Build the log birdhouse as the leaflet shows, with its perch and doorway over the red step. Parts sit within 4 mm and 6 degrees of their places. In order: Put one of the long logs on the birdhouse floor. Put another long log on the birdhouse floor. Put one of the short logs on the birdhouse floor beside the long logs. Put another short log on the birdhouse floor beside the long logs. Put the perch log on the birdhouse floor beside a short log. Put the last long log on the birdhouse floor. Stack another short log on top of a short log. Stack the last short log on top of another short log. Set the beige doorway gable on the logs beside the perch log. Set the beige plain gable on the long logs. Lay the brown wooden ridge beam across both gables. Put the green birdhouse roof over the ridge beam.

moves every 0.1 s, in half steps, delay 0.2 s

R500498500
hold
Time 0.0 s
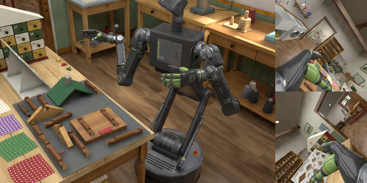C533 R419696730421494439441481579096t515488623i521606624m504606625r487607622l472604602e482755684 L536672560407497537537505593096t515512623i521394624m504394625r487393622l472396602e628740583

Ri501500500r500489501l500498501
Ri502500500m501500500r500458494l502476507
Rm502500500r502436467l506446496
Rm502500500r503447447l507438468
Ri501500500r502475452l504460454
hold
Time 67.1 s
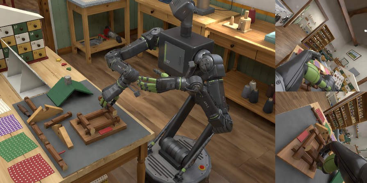C533 R465733575478592533417500445020t514529624i523565625m505564625r490543556l478541551e468698645 L513673553423497564564505577096t515512623i521394624m504394625r487393622l472396602e608740547

R503508496
hold
hold
R500498502
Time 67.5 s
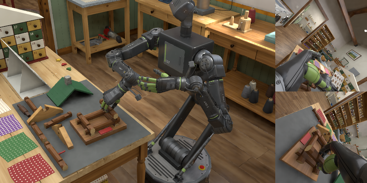C533 R466735573479592532417500445020t514529624i523565625m505564625r490543556l478541551e469697643 L513672553423497564564505577096t515512623i521394624m504394625r487393622l472396602e608740546

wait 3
Rt501525491m500487495
hold
R501496504
hold
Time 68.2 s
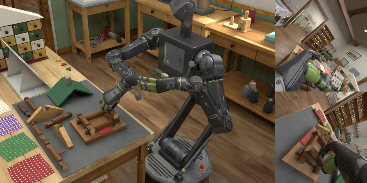C533 R466735573479592532417500445020t514529624i523565625m506565626r490543556l478541551e469697643 L513672553423497564564505577096t515512623i521394624m504394625r487393622l472396602e608740546

hold
R499498504
hold
R500500502
R502512502502502502500e500492498
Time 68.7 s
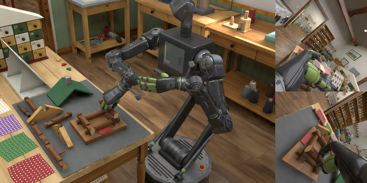C533 R466735574479592532417500445020t514529624i523565625m506565626r490543556l478541551e469697643 L513672553423497564564505577096t515512623i521394624m504394625r487393622l472396602e608740546

R504526503e501490496
R502528502500502502500e503500496
R502526502
R502520502
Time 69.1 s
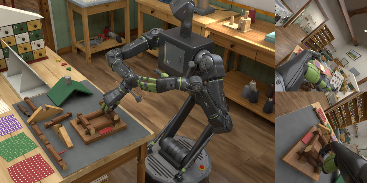C533 R466739574478592533416499446020t514529624i523565625m506565626r490543556l478541551e469696643 L513672553423497564564505577096t515512623i521394624m504394625r487393622l472396602e608739546

R500512502
R500506502
R502504502
hold
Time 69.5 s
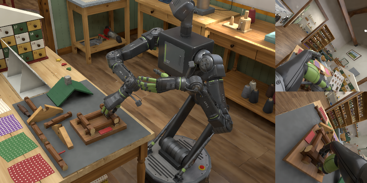C533 R466743573478592533416499446020t514529624i523565625m506565626r490543556l478541551e470698643 L513673553423497564564504577096t515512623i521394624m504394625r487393622l472396602e608739547

hold
hold
hold
R499498504
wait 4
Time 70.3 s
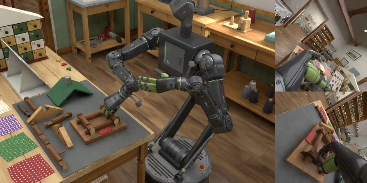C533 R466744574478592533416499446020t514529624i523565625m506565626r490543556l478541551e470698643 L513672553423497564564505577096t515512623i521394624m504394625r487393622l472396602e608739547

Li501500500r500508501l500501501
Li502500500m501500500r500538496l502520507
Lm502500500r502563471l505552499
Li502500500r502555450l507563472
Lr502529451l505544452
Lr501506471l502515459
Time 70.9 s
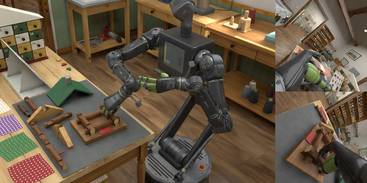C533 R466744574478592533416499446020t514529624i523565625m506565626r490543556l478541551e470698643 L513672553423497564564504577096t515512623i523394624m506394625r489454596l476446602e608739547

Rt503525491m500486494 Ll500500480
Lr501499497
Rt501513496i499493498m500493497 Lr500500498l501500498
Rt499500500i499500500m499500500
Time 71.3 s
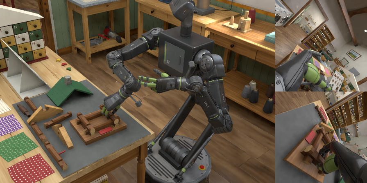C533 R466744574478592533416499446020t514529624i523565625m507565626r490543556l478541551e470698643 L513672553423497564564505577096t515512623i524395624m506394625r490460567l478461560e608739547

Rt500498500i500502500m499502500
Rt500496500i500505500m499504500
Rt501494500i501507500m500507500r500499502l500499501
Rt501494500r500496504l501497503
Rt501497500i500503500m501503500r500499505l500498505
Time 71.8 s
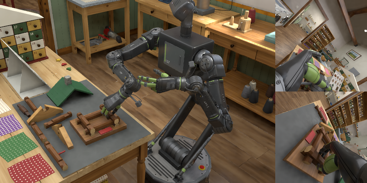C533 R466744574478592533416499446027t514526624i523568625m506568626r490543556l478541551e470698643 L513672553423497564564505577096t515512623i524395624m506394625r490460566l479461560e608739547

Rr500499503
R499490504r500500506l500500503
R499474506l500501503
R494460513r500499505
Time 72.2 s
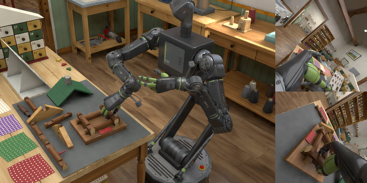C533 R466744574478592533416499446036t514522624i523572625m507572626r490541560l478539555e469698643 L513672553423497564564505577096t515512623i524395624m506394625r490460566l479461560e608739547

R483454525r500500502l501500502e480472521
R473456538e472458532
R465460551l501500501e468458543
R456460563l500500501e465472559
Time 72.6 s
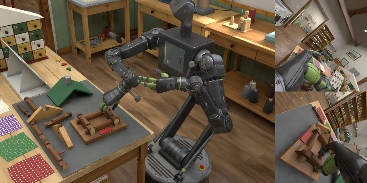C533 R463736577478592533416499446036t515522624i523572625m507572626r490540566l478540558e465692648 L513673553423497564564505577096t515512623i524395624m506394625r490460566l479461560e608739546

R449460572e465480571
R446462576e468478576
R446466576
R448470574
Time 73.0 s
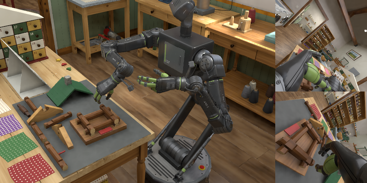C533 R453728591477592533416499446036t515522624i523572625m507572626r490540566l479539559e457686663 L513672553423497564564505577096t515512623i524395624m506394625r490460566l479461560e608739546

R451474569502502498500
R454476563
R459478560
R464480553
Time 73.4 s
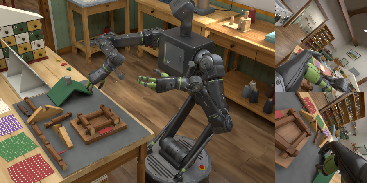C533 R442722606478592534416500446036t515522624i523572625m507572626r490540566l478539559e454684679 L513672553423497564564505577096t515512623i524395624m506394625r490460566l479461560e608740546

R467482547500500500500
R470486541e498490544
R475488538
R480488531
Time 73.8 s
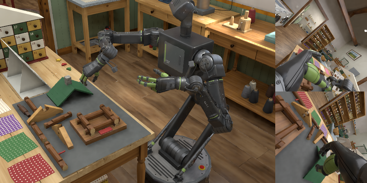C533 R434718617478592534416500446036t515522624i523572625m507572626r490540566l478539559e453682691 L513672553423497564564505577096t515512623i524395624m506394625r490460566l479461560e608740546

R483490525
R489492518
hold
hold
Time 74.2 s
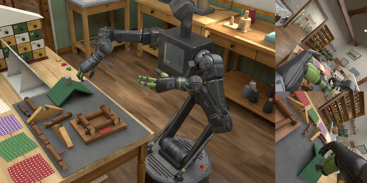C533 R429716624478592534416500446036t515522624i523572625m507572626r490540566l478539559e454682697 L513672553423497564564505577096t515512623i524395624m506394625r490460566l479461560e608740546

hold
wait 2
R502500500
hold
hold
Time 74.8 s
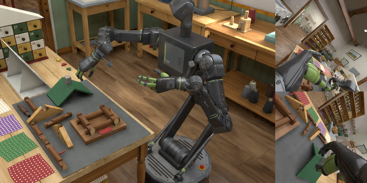C533 R429716624478592534416500446036t515522624i523572625m507572626r490540566l478539559e454682697 L513672553423497564564505577096t515512623i524395624m506394625r490460566l479461560e608740546

hold
B501499497
B504497487
B508494472
B513491458
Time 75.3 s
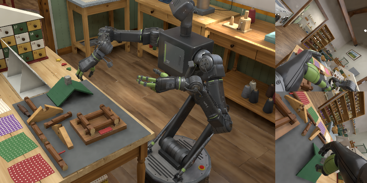C533 R428716626479591534415500448036t515522624i523572625m507572626r490540566l478539559e453682698 L511672554424497565565505576096t515512623i524395624m506394625r490460566l479461560e605740546

B516489447
B519487438
B520485432
B521484428
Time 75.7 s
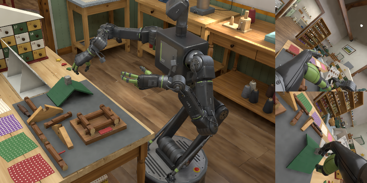C533 R417716649484591537408500462036t515522624i523572625m507572626r490540566l478539559e454682716 L488673565436497576576504565096t515512623i524395624m506394625r490460566l479461560e580739542

B521484429
B520485433
B518486438
R504496501 B516488447
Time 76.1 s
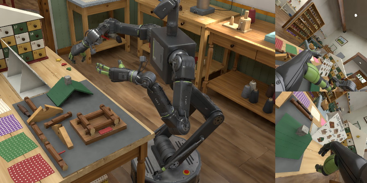C533 R409716683493592540402500482036t515522624i523572625m507572626r490540566l478539559e460682741 L460672586454497588588504547096t515512623i524395624m506394625r490460566l479461560e545740544

B512491458
B508494472
R505496497500500500500 B504497487
hold
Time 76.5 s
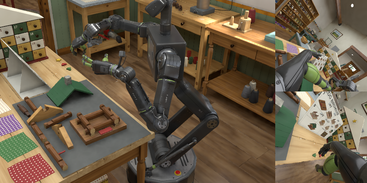C533 R408716705498592540400500496036t515522624i523572625m507572626r490540566l478539559e466682756 L445672602466497594594504534096t515512623i524395624m506394625r490460566l479461560e525740549

hold
L498504487494498499500t500492501i500511501m500508500 B500500500
L491512480489498496500t500488501i500515501m500512500
L489516472485498493500t500487501i500514500m500512500
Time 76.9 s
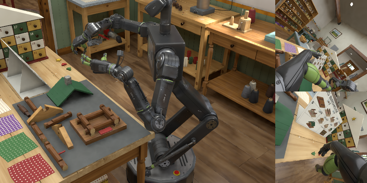C533 R408716706498592540400500496036t515522624i523572625m507572626r490540566l478539559e466682756 L445673601466499594594505534096t515511623i524397625m506395625r490460566l479461560e524739548

L490520466481496493500t500488500i500511500m500512500
L489524459477494492500t500487500i500512500m500512500
L486526453473494491500t500487500i500513500m500512500
L483530448470494489500t500487500i500512500m500512500
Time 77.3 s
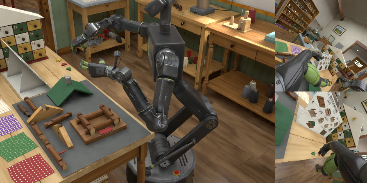C533 R408716706499592540400500496036t515522624i523572625m507572626r490540566l478539559e466682756 L442678594463514592593505536066t515494624i524415625m506411625r490460566l479461560e527734543

L481534444468494488500t500490500i500505500m500511500
L480538442466494486500t500497500i500503500m500505500
L478538441466492486500t500498500i500501500m500504500
L478536441466492486500i500502500
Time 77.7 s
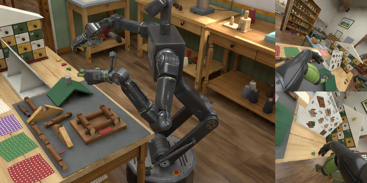C533 R408716706498592540400500496036t515522624i523572625m507572626r490540566l478539559e466682756 L438687581462539584592505539042t515482624i524425625m506425625r490460566l479461560e530725535

L480538442466492484500t501487498i499507499m500507498r500499498l500499498
L478538441466492484500t500495499i500503499m500503499r500499500l500500499
L478538441466492484500t499500500i500499500m501500500r500500501l500500501
L478538441466492484500t499505501l500500501
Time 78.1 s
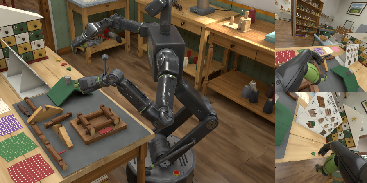C533 R408716706498592540400500496036t515522624i523572625m507572626r490540566l478539559e466682756 L432697567464563569590504543029t516474623i523431625m506430624r490460565l479461558e530716530

L478538443466494484500
L478540443467494482500
L478540443467492482500
L476540443467492482500
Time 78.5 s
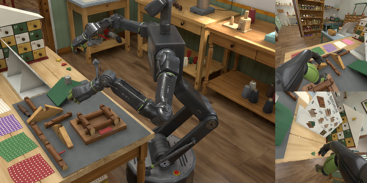C533 R408716706498592540400500496036t515522624i523572625m507572626r490540566l478539559e466682756 L427707553471582549589504546037t515479624i524427625m507427625r490460566l478461559e527709528

L475540445469492482500
L477540445469492482500
L477540445467492482500
L476542443467494480500
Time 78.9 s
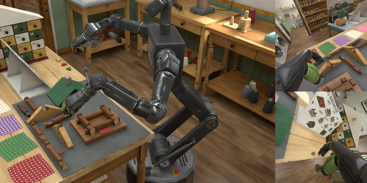C533 R408716706498592540400500496036t515522624i523572625m507572626r490540566l478539559e466682756 L422717539482595526586503551037t515479624i524427625m507427625r490460566l478461559e520707529

L475544445469494480500
L475542447469492480500
L476540449471492483500
L478538451473494483500
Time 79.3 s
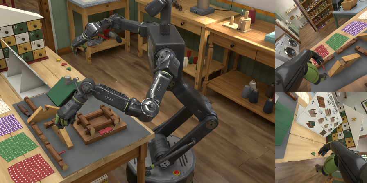C533 R408716706498592540400500496036t515522624i523572625m507572626r490540566l478539559e466682756 L417728525497600502584501555037t515479624i524427625m507427625r490460566l478461559e510707532

L479538456476494484500
L481536460478496486500
L482532464480496486500
L485530469482496489500
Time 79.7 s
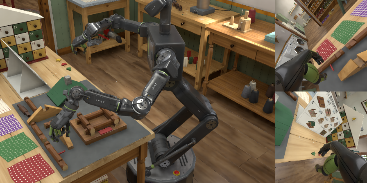C533 R408716706498592540400500496036t515522624i523572625m507572626r490540566l478539559e466682756 L413736514511598484582500558037t515479624i524427625m507427625r490460566l478461559e502707537

L487528471484496489500
L490526476485496491500
L491524480487498492500
L495524485491498494500
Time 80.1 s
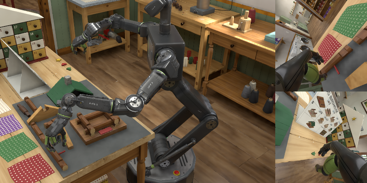C533 R408716706498592540400500496036t515522624i523572625m507572626r490540566l478539559e466682756 L410743506520594474580500560037t515479624i524427625m507427625r490460566l478461559e495707541

L497522491494500497500
L500512498
hold
hold
